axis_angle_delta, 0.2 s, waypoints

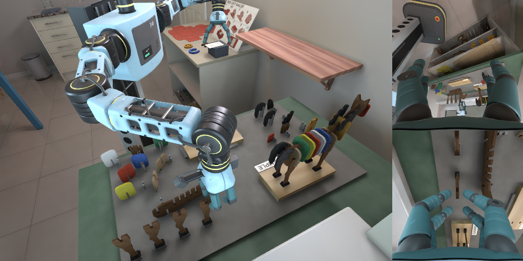R 523 -518 956, 0 0 -100, -65 76 0, 20, tips 19 -18 131, 19 18 131, -19 18 131, -19 -18 131. L 341 303 1036, 6 -42 -91, 99 14 0, 112, tips 19 66 131, 19 -66 131, -19 -66 131, -19 66 131. Base. Camera 583 -768 1419, -26 68 -68, 95 29 -7

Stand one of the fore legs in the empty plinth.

right position: 0.0 0.0 0.0; gripper: 1.4; thumb: 0.0 0.5 0.0; index: 0.0 -0.5 0.0; middle: 0.0 -0.5 0.0; ring: 0.0 0.5 0.0
left position: 0.0 0.0 0.0; rotation: -0.96 -0.29 0.02 0.1
base: 0.0 0.0 0.0
